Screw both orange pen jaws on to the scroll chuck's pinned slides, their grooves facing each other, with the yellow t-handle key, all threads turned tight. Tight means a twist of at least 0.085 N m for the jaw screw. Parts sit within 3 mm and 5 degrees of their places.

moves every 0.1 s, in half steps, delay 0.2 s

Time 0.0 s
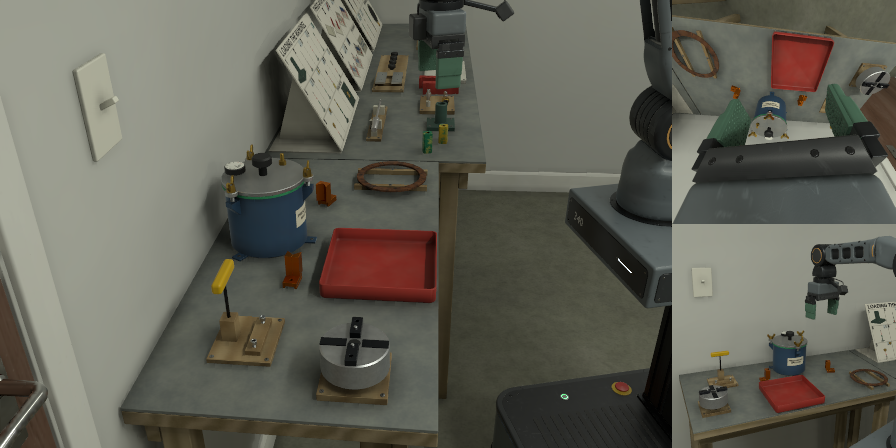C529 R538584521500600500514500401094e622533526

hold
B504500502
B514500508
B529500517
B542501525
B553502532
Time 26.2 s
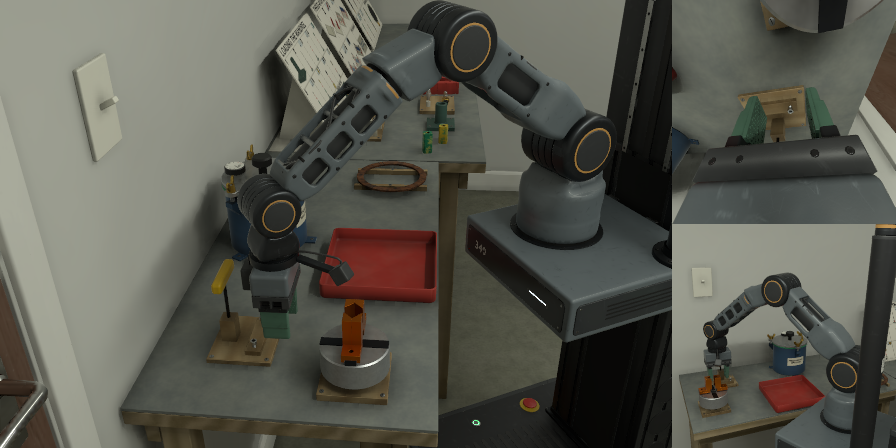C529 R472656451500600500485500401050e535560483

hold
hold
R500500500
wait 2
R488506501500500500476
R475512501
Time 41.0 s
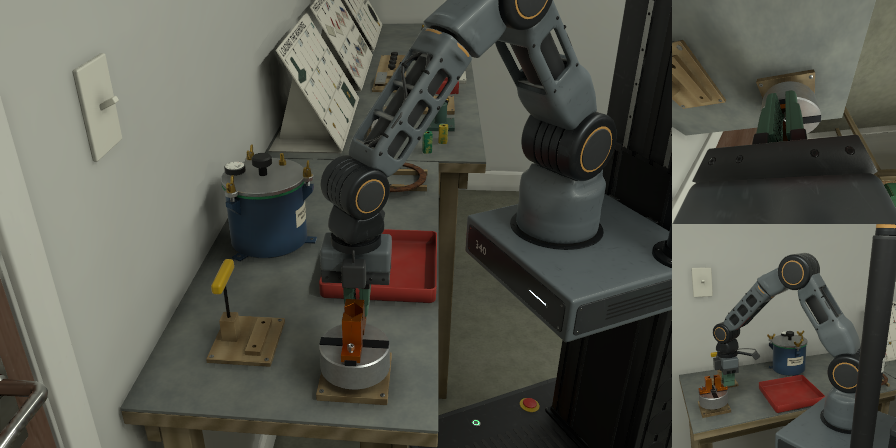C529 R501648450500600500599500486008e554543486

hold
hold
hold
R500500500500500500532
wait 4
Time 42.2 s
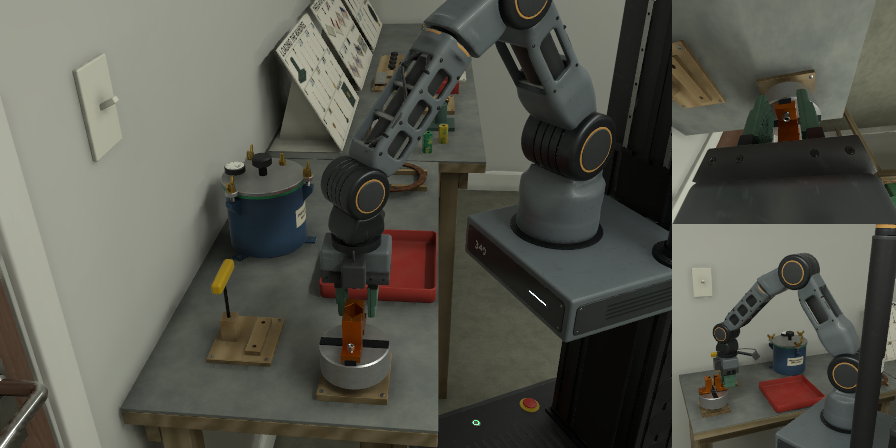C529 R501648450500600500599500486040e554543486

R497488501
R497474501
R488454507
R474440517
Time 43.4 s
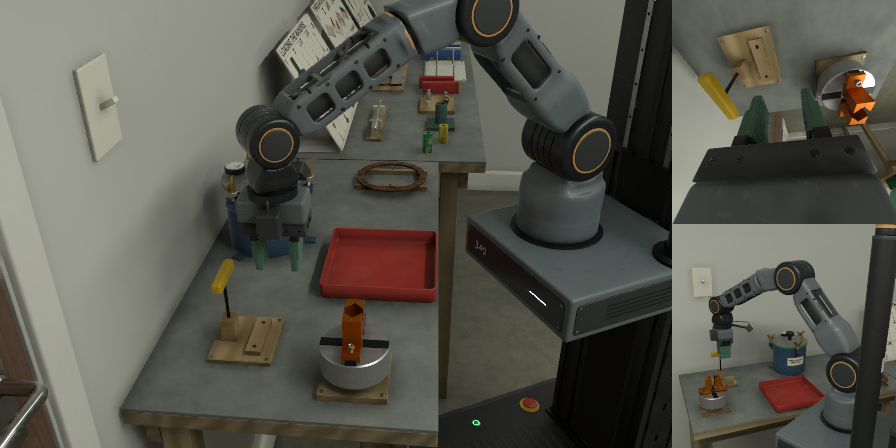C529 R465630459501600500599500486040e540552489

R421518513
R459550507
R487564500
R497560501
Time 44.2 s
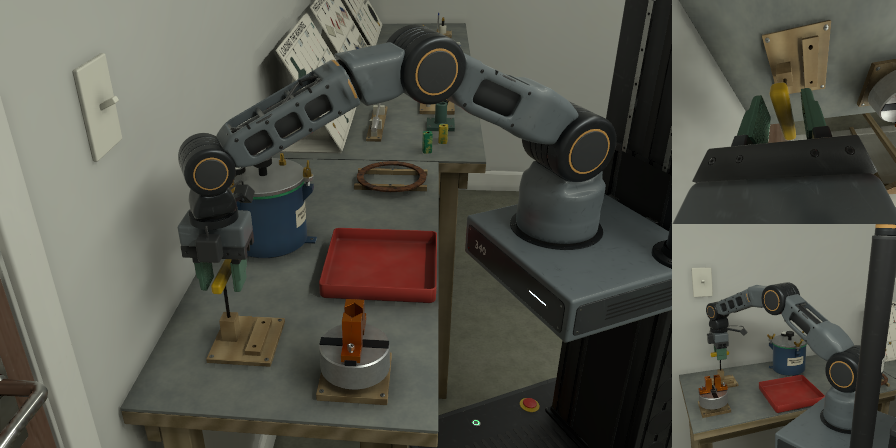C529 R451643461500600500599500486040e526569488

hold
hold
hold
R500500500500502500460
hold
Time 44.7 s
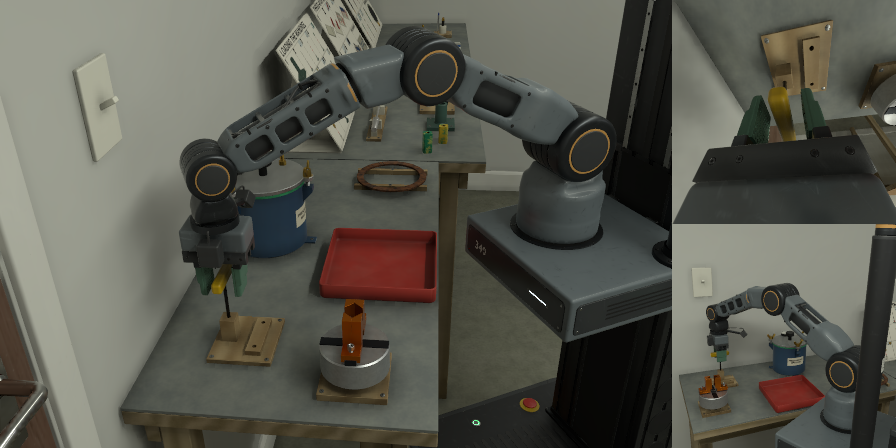C529 R451644461500600500599500486040e526569488

R500500500500500500500
hold
hold
hold
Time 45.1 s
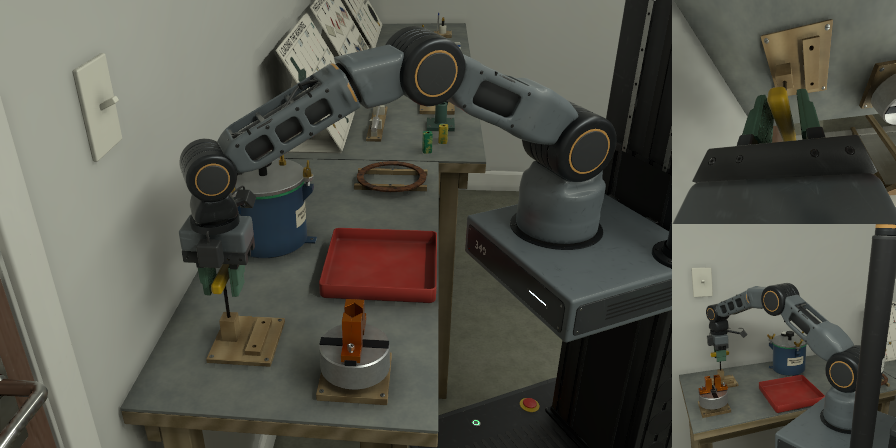C529 R451644461500600500599500485018e526569488

hold
hold
R500496500
R500484500
R500468500
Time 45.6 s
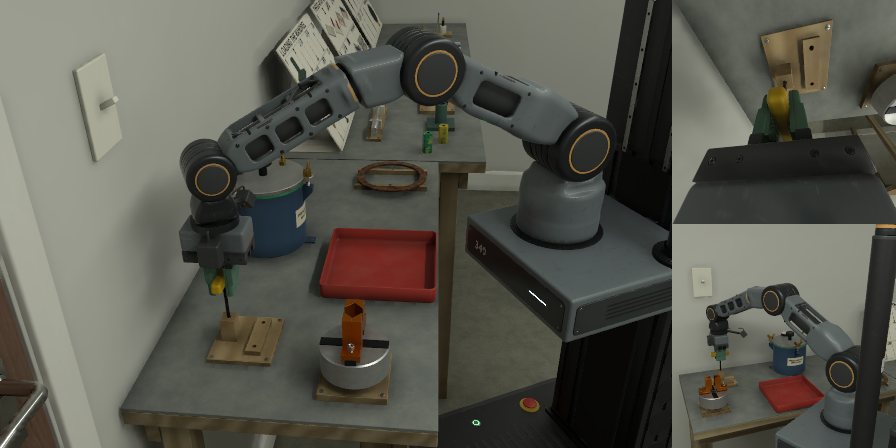C529 R451644461500600500599500485015e526569488

R500452500
R503438499500496500500
R511420496500488500500
R531416490500472500500
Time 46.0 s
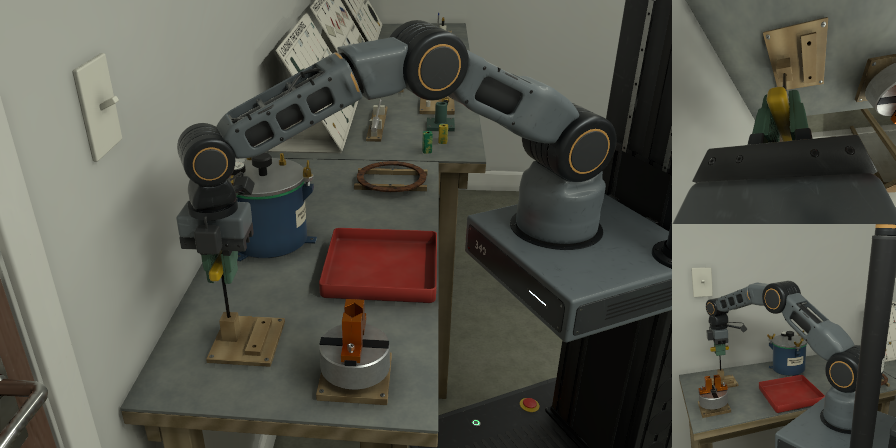C529 R451633461500600500599500487015e528566489

R567434481500440500500
R595458472501414498500
R608468467501402498500
R608472467501400498500
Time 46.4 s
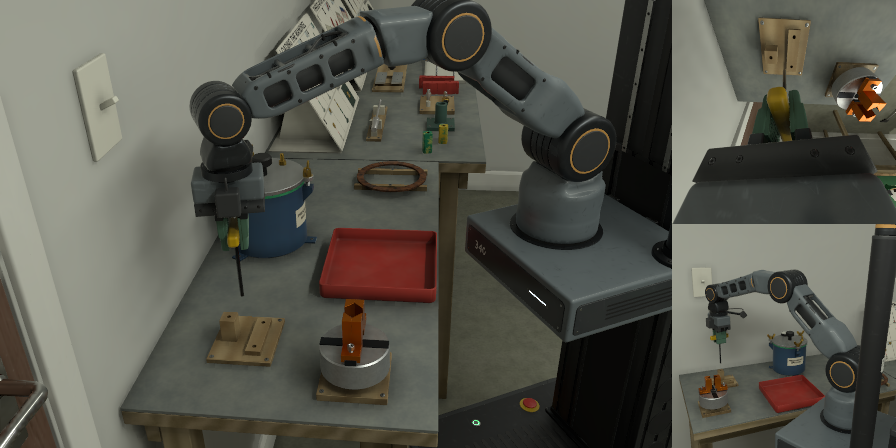C529 R463621457499600500597501525015e539553489

R608474467501400498500
R608476467501402498500
R603480469499406497500
R590492474499418497500
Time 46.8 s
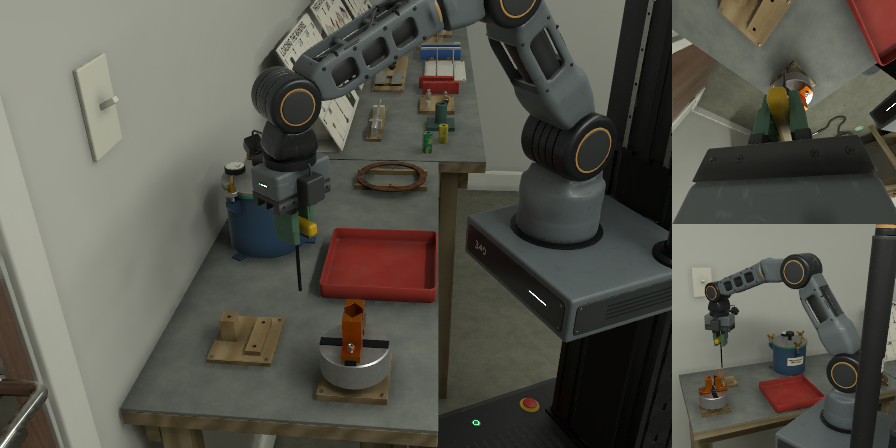C529 R489616450499600500550500587015e556541490

R562514481501442498500
R534530489500468500500
R513532495500486500500
R504522500
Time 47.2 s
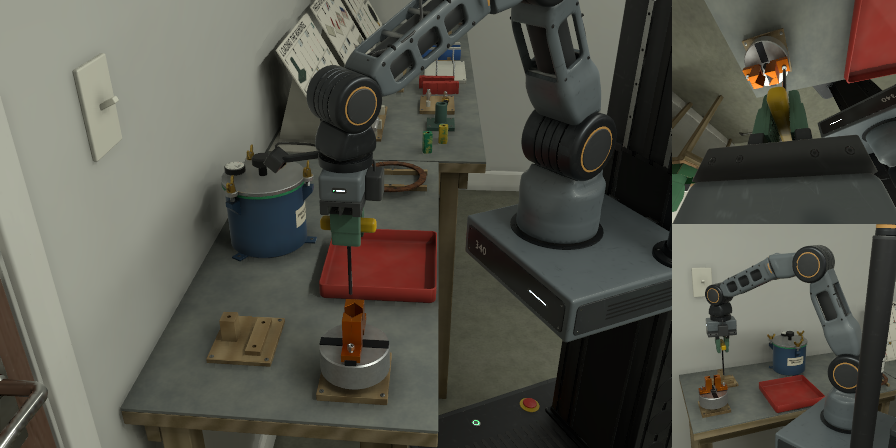C529 R500618447500600500516500599015e564537492

R500512500
hold
hold
hold
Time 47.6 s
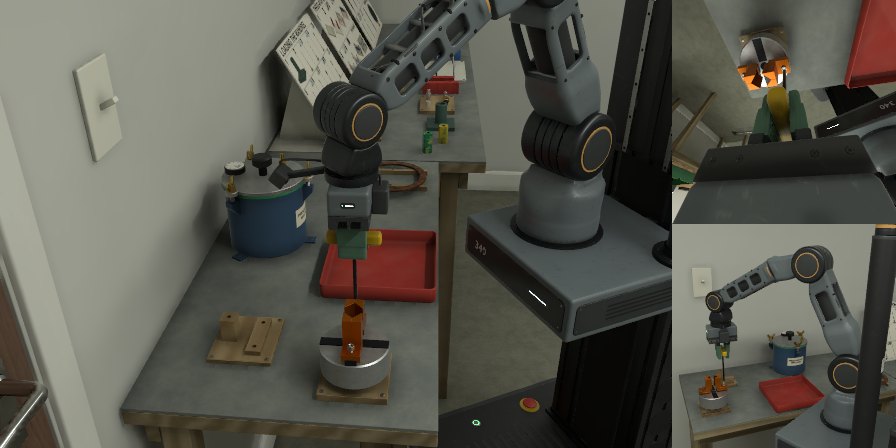C529 R500621447500600500515500599015e563538491

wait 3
R501502498
R504504495
R504508497
R501508498
R500508500
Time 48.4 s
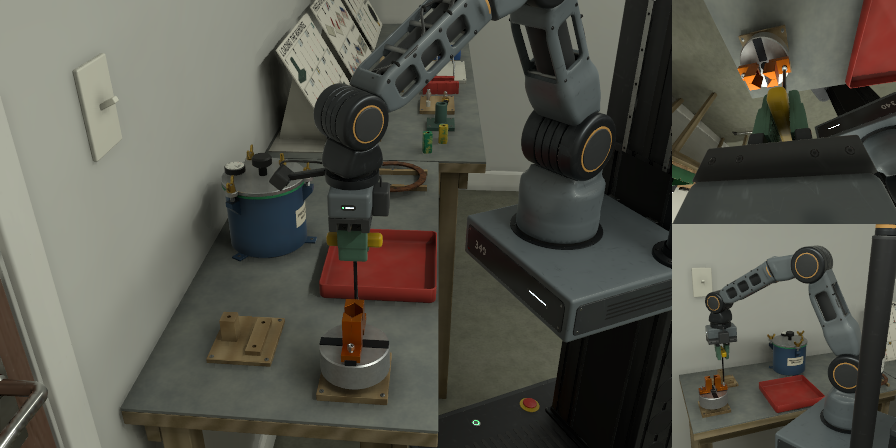C529 R501622446500600500515500599015e563538491

R500506500
R500504500
hold
hold
R500504500500532500500
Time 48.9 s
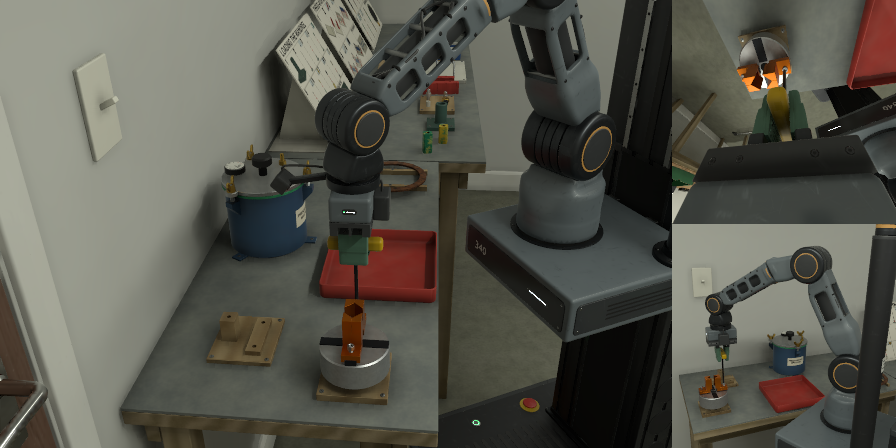C529 R501623446500600500515500599015e563538490

R499504502500564500500
R499504502498580499500
R502504501500582500500
R502504501500580500500
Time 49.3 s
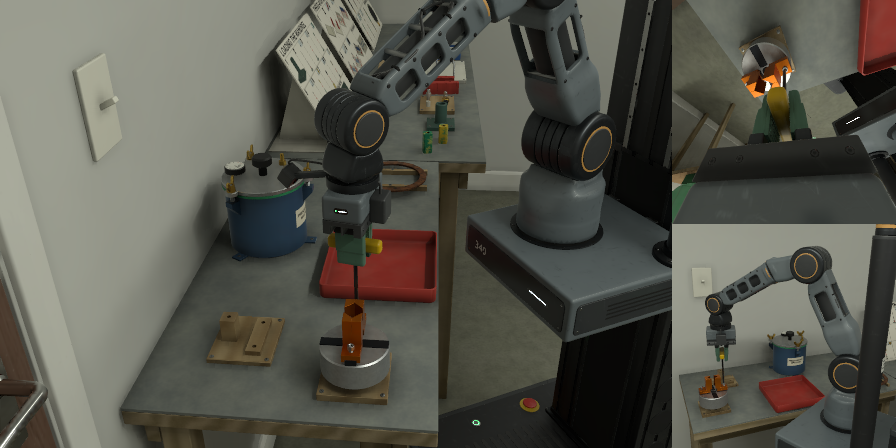C529 R500623446500600500548500587015e562538491

R502504501500580500500
R502504501499582497500
R502504501499584497500
R502504501501594498500
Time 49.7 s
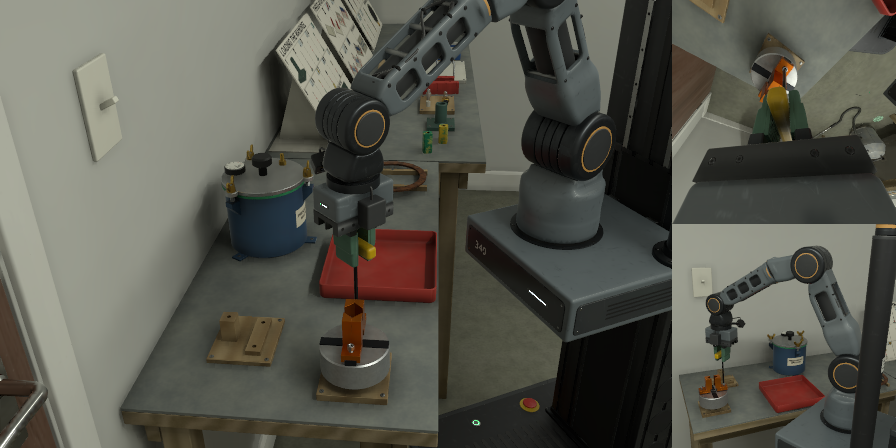C529 R501623446500600500588500547015e563538491

R502504501500606500500
R503504499500614500500
R503504499500616500500
R503504499499616497500
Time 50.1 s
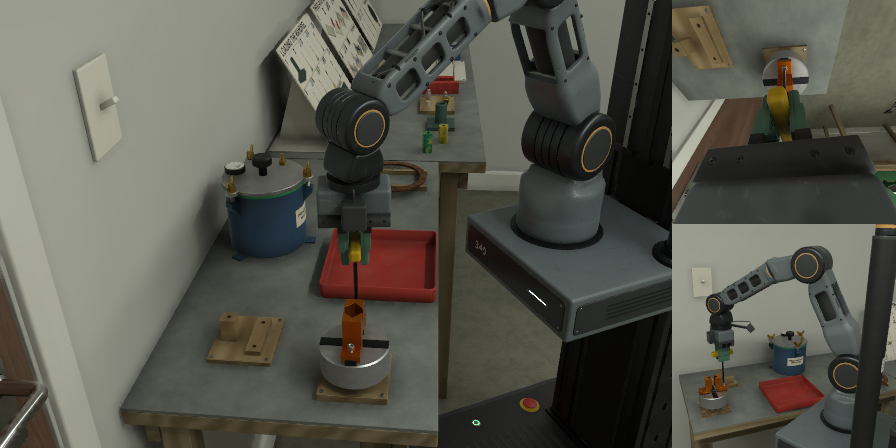C529 R501623446499600500597501477015e563538491

R503504499499616497500
R500504500498614499500
R501504498500614500500
R501504498500616500500
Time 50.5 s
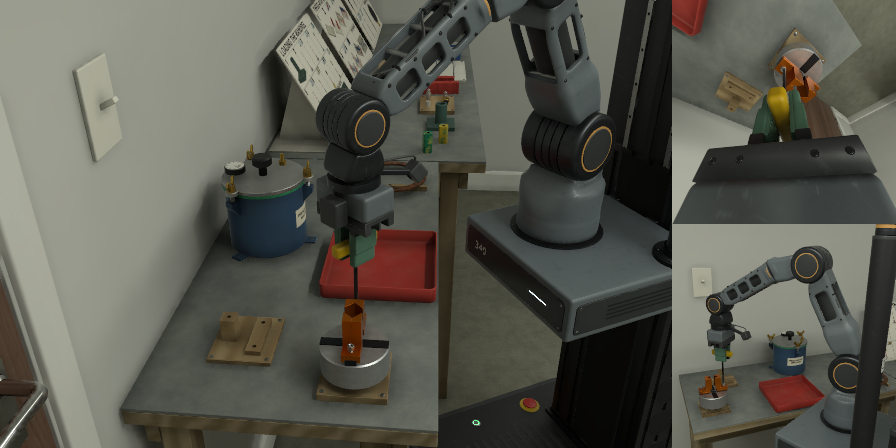C529 R501623446500600500549500413015e563538491

R501504498500616500500
R501502498498616499500
R501502498498614499500
R500504500498616499500
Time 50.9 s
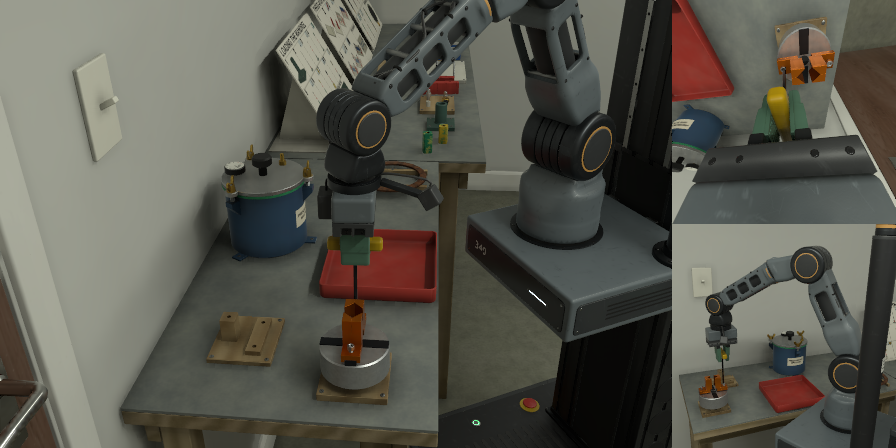C529 R501623446500600500470500405015e563538491

R500504500500614500500
R500504500500614500500
R500502500500614500500
R500502500498616499500
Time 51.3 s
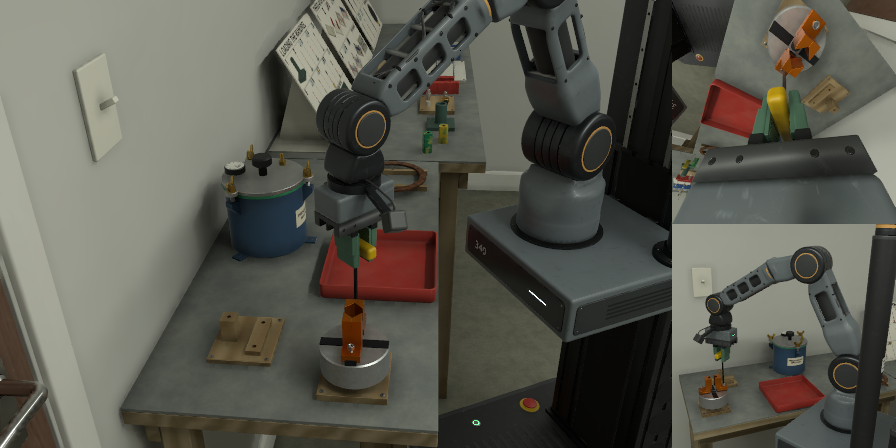C529 R501623446499600500410499457015e563538490

R500504500498616499500
R500504500500614500500
R500502500501604498500
R500496500501562498500
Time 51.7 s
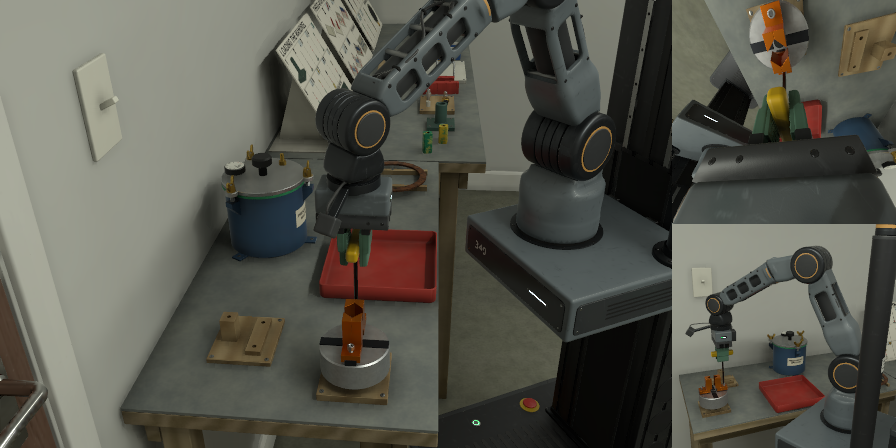C529 R501623446499600500407499537015e563538491

R500490500500510500500
R500490500500448500500
R502494501500404500500
R500500500498382499500
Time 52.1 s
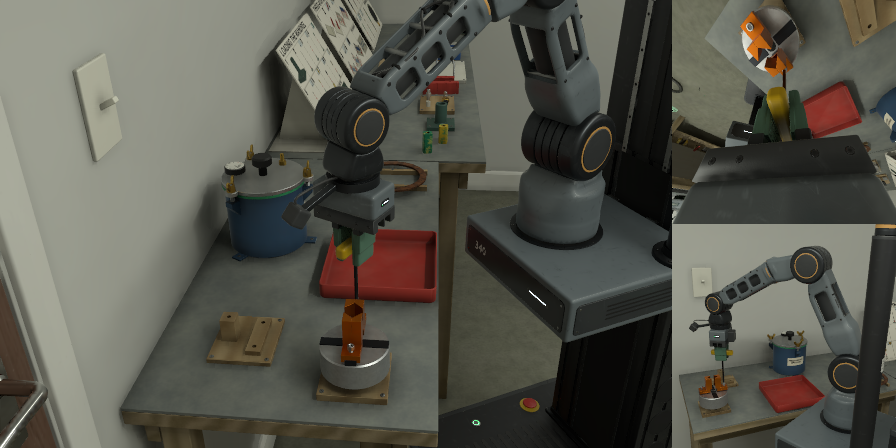C529 R501622446500600500412500548015e563538491

R500500500498378499500
R500500500500378500500
R502500501500378500500
R502498501500378500500
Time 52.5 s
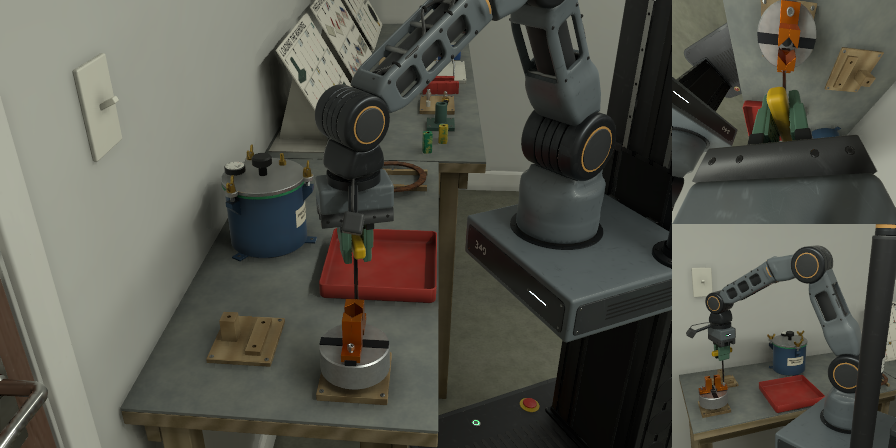C529 R501622446500600500406500465015e563538491

R501498503500378500500
R499500502500378500500
R500500500500376500500
R500500500500376500500
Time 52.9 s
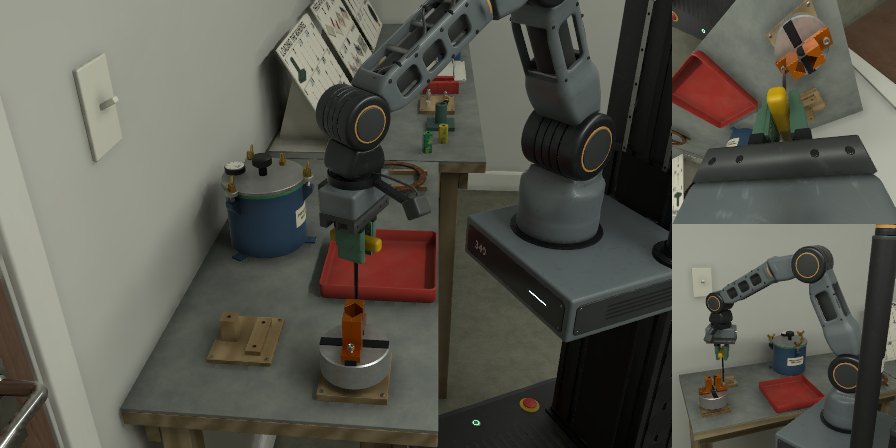C529 R501622446500600500478500403015e563537491

R500500500500378500500
R499500502500378500500
R499500502500376500500
R499500502502376501500
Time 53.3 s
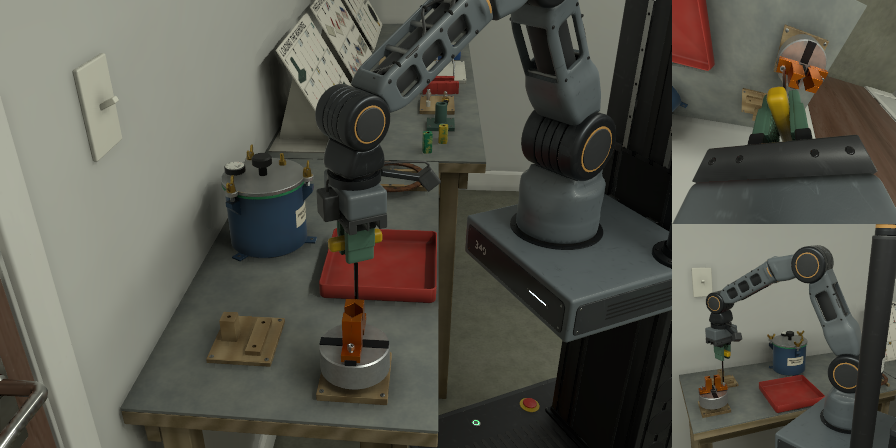C529 R501622446500600499552499415015e563538491

R499500502502378501500
R498500499500378500500
R498498499500376500500
R498498499500376500500
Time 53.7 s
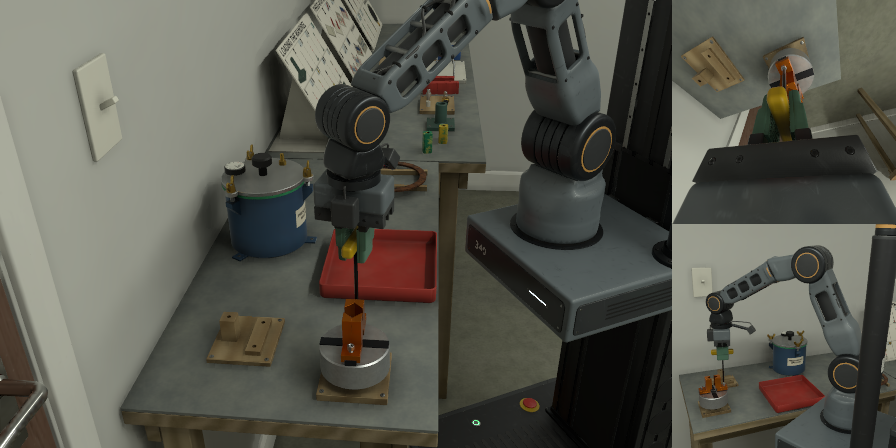C529 R501622446500600500600500497015e563538491

R500500500500378500500
R500500500500378500500
R500500500500378500500
R499500497500378500500
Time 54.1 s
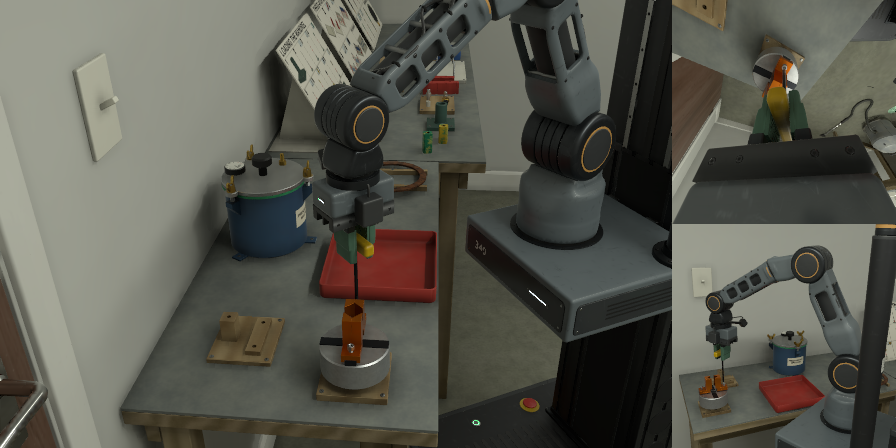C529 R501622446500600500574500568015e563538491

R499502497500386500500
R500506500500426500500
R502508501500470500500
R500508500
